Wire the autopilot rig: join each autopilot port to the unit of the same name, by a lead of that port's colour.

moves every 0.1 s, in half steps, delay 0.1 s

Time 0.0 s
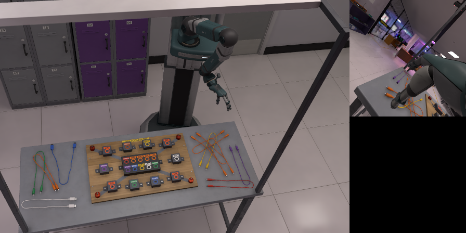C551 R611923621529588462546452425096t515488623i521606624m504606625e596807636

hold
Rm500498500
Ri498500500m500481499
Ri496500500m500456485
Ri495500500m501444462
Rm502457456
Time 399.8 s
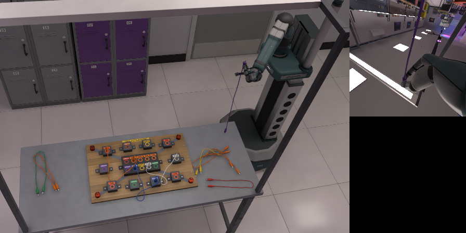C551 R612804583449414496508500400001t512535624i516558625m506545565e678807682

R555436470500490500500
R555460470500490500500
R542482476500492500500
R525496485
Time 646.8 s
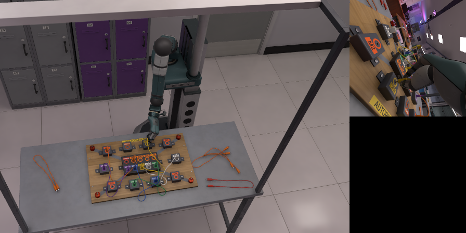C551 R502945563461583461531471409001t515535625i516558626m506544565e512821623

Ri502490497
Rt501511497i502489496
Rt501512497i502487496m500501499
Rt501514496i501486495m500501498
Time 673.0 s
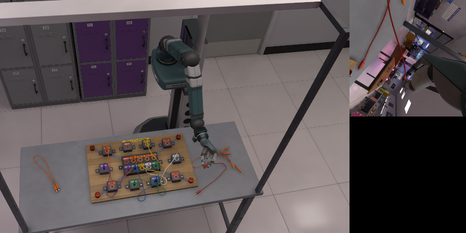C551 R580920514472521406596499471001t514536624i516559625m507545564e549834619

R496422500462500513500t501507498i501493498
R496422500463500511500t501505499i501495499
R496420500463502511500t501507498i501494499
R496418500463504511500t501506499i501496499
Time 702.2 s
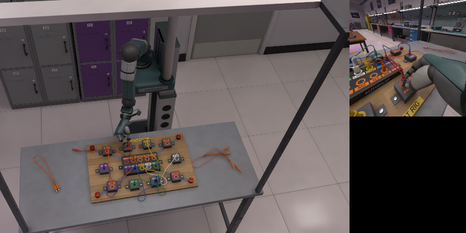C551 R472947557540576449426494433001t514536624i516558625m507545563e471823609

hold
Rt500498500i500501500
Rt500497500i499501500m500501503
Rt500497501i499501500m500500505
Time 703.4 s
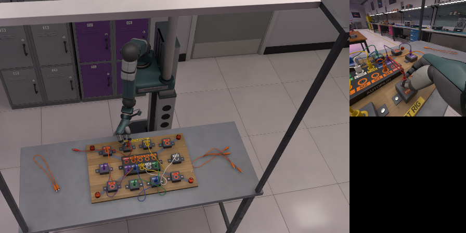C551 R473947557540576450426495433001t515536624i516560625m506543574e471822609

Rt501512496i502487496
Rm500500497
Rt501512496i502488496m500500497
Rm500500497
Rm500500497
Rm500500497
Rt501515495i502485495m500500497
R500502500t503524490i504477489m500500497
R500506500t503527488i505473487m500500497
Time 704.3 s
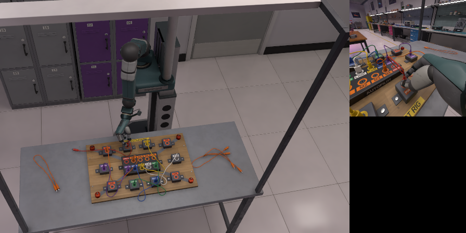C551 R472947557540576450426495433000t515537624i516558625m506544567e471822609

R499508502t503528487i505473486m500501498
R497510501i505473487m500501498
R500512500
R503514499
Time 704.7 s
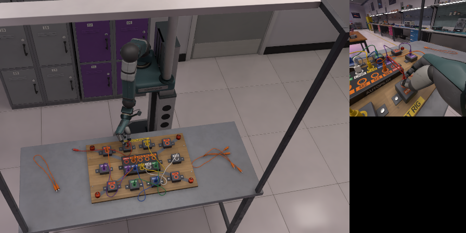C551 R472947557540576449426494433000t516537624i517557625m506545564e471823609

R502518501
R501520503
R498518503
hold
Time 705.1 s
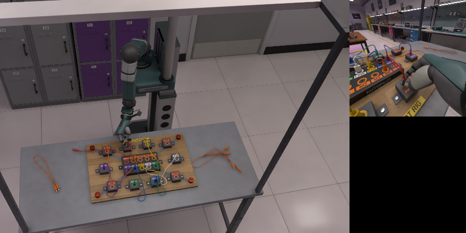C551 R473948557540576449426494433000t516538624i517558625m506545563e471824608

hold
R500512500
hold
hold
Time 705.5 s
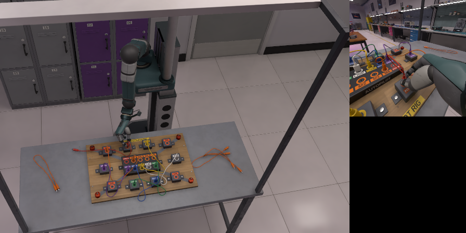C551 R472948557540576449426494433000t517538623i517558625m506545563e471824608

R501504498t501514495i502485494
R501498498t500499500i500499500
Rt500498500i500502500
Rt500496500i500504500
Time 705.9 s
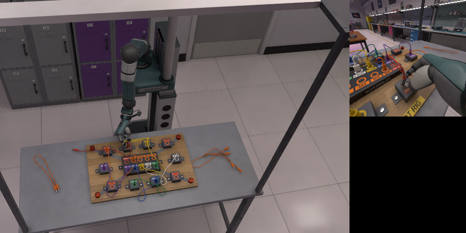C551 R472948557540576450426494433000t516537624i516559625m506545563e471824608

R500500500t501496500i500504500
Ri500503500
Rt500497500m500500502
Rt499498500i499501500m500500504
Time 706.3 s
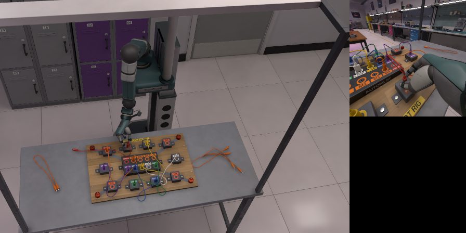C551 R472948557540577450426495433006t517533624i516563626m506545563e471824608

R499496502t499498501m500499504
R491484511500504500500m500499507
R481466517500506500500t499499500m500500505
R477442507m500501504
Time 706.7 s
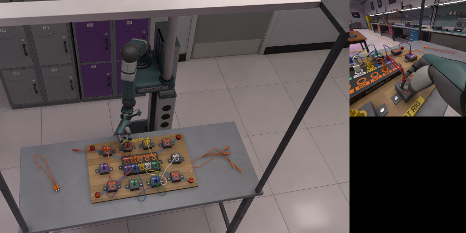C551 R472947558540576449426495433009t516530625i516564626m506544568e471822609

R475426492501502505500t499495500i499504500m500500502
R460432486505498515500m500500502
R441448486511494525500m500500502
R433466488515490530500i500502500m500500502
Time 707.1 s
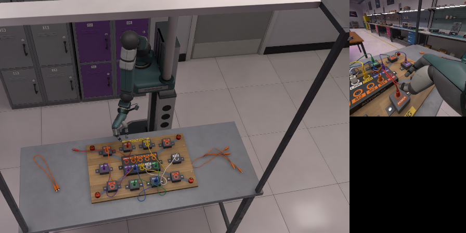C551 R465934557536579450425492434014t515527624i515567626m506544572e470810620

R430480489516488532500
R431490492516488532500
R428494493517486531500
R428496493517486531500
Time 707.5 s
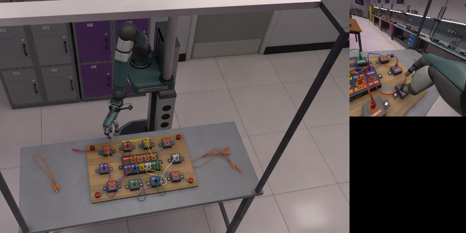C551 R451929555520590461434484427016t515525625i515569626m506544574e466805627

R431498492518484529500
R431498492518484529500
R430498494519484527500
R430500494519482527500
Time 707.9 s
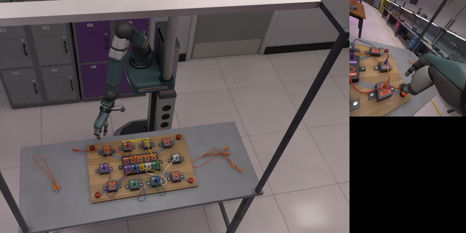C551 R436929554504597475446481418016t515525625i515569626m506544574e461805629

R430500494519482527500
R431504492520482526500
R431510492520480526500
R430522494519480523500
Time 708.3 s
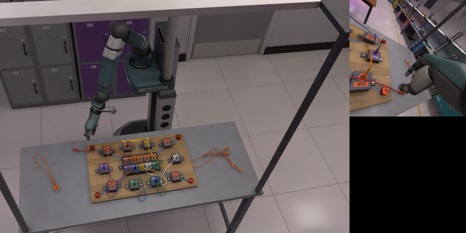C551 R421929552488599488462484409016t515525625i515569626m506544574e456807628

R432534493519480523500
R434550494519480523500
R439564494518480520500
R457572498513486514500
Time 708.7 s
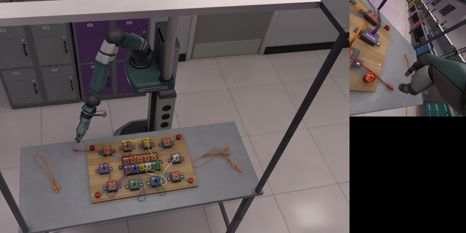C551 R406936551472596499478493403016t515525625i515569626m506544574e449814624

R479572500505492507500
R493556500
R497536501
hold
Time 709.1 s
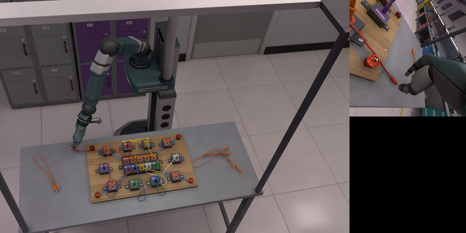C551 R400950550466594503485497401016t515525625i515569626m506544574e444825617

R502504501
R502500501500500500500
hold
R500502500t500502500i500498500
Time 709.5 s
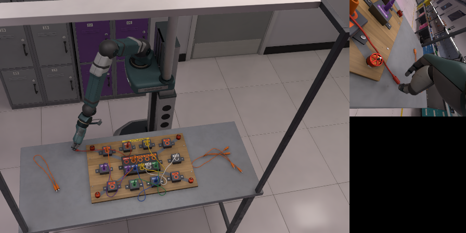C551 R400952551466594502485497401016t515525625i515569626m506544574e443827617

R499516497500504496500t501506499i501494499m500500499
R501532494500506493500t500506500i500495500m500499500
R501534494t500503500i500497500
R501528498499502497500t500503499i500497499
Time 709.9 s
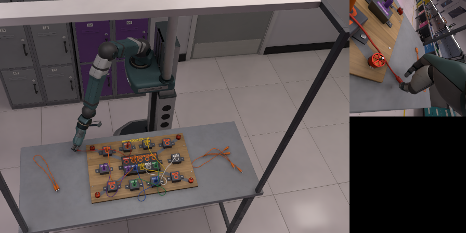C551 R400957550469595503482498402009t515530624i516564625m506543574e442829615

R500516500t500501500i500498500
R500510500t500503499i500496499m500501500
R500506500t501507498i501493498m500500497
R500506500t500499500i500501500m500501500
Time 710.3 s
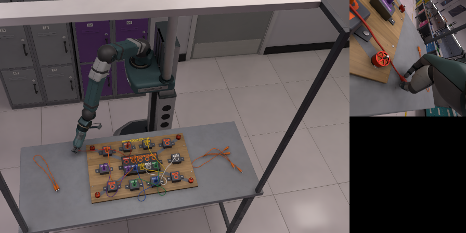C551 R400960550469595503482498402005t515532624i516561625m506543574e441833613

Rt500501500i500499500
Rt500504499i500496499m500500498
Rt501508498i501491497
Rm500500497
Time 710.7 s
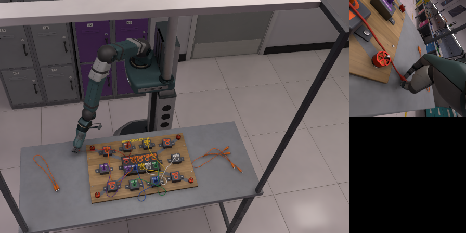C551 R400960550469595503482498402001t515535623i516558624m507544572e441833613

Rt501508498m500500497
Rm500500497
Rm500500497
Rm500500497
Rm500500497
R500502500499498502500m500500497
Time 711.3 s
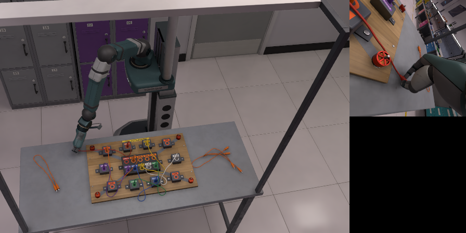C551 R400960550469595503482498402000t515536623i516557624m507544567e441833613

R501502494500488512500
R503500490501478519500m500501498
R504500489499474525500t502506499i501495499m500501498
R505502487498474527500t501504499i500496499
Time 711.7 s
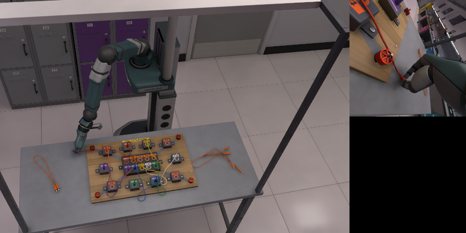C551 R400960548460592500492497400000t515536623i516558624m507545564e442833613

R505502487497476529500t501501500i500499500
R504504489497476529500m500500501
R505506491494478529500
R507508492493480531500t500503499i500497499m500499502
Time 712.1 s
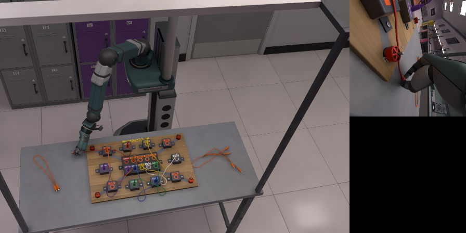C551 R401960545443581490510495401001t515535624i516558624m507545563e443836611

R507508492491480532500t501505499i501496499
R506510490491482532500t502506499i501495499m499500500
R507510492491484532500t502507498i501494498m500501499
R506512494492486530500t503508497i501493498
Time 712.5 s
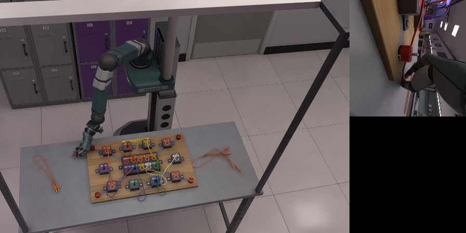C551 R401961543428566477525493403001t514535624i516558624m506544564e443841608

R502510497493492519500t503509497i501493498m500500499
R501506498m500500499
hold
Rt504509498
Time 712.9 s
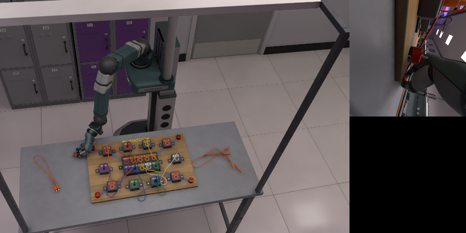C551 R402961542422556470531493405000t513536623i516557624m507545563e443846606

Rt504507498i501495498
Rt501502499i500498499
Rt500499500i500501500
Rt500499500i500502500
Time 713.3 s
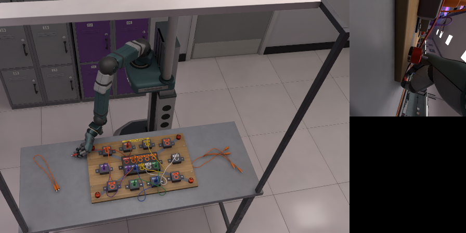C551 R402961542422556470531493405001t513535623i516557624m507545563e443846606

hold
Rt501500500
hold
hold
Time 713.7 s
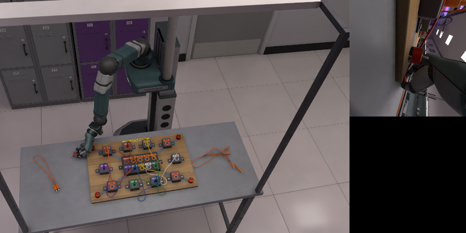C551 R402961542422556470531493405003t512534623i516559624m507545563e443846606

hold
Rt503498501i500500501m499499511
hold
hold
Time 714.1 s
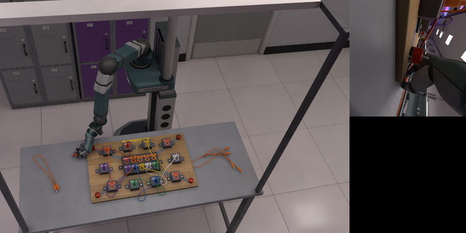C551 R402961542422556470531493405003t513533624i516559625m506543568e443846606

Ri500498501
Ri500497501
Ri500496500
Rt502502500i500498499
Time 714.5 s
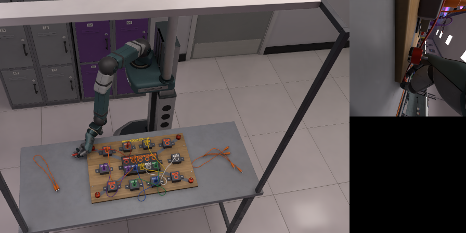C551 R402961542422556470531493405003t513532624i516557626m506544574e443846606

Rt502507498i501494497m500500499
Rt503512497i502491496m501500497
Ri502490496
Rm500500497
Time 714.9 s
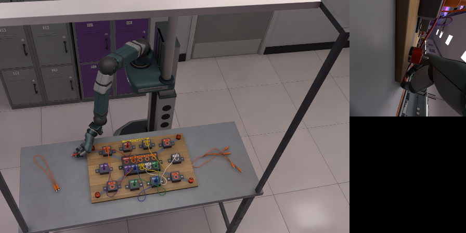C551 R402961542422556470531493405001t514534624i516556625m506544572e443846606

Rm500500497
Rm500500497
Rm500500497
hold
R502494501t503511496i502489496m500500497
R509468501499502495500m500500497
